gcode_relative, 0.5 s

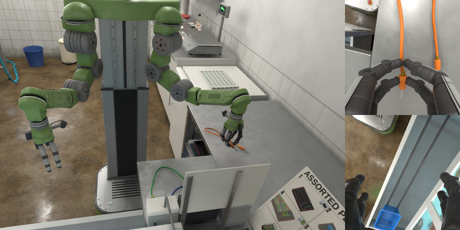R 442 -327 981, -1 0 -100, 90 44 0, 126, tips 18 -74 147, 18 74 147, -18 74 147, -18 -74 147. L 376 487 920, 0 1 -100, -24 97 1, 0, tips 18 8 145, 18 -7 145, -18 -11 146, -18 12 146. Base. Camera 1242 -55 1694, -80 22 -55, 21 97 8

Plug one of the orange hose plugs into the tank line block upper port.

T1 G91 G1 X0.0 Y-0.4 Z-0.1
T2 G91 G1 X59.3 Y-106.8 Z6.3 A-0.3 B0.0 C-6.9 S0.0
T2 M100 (ring) 0.0 -1.1 -0.2
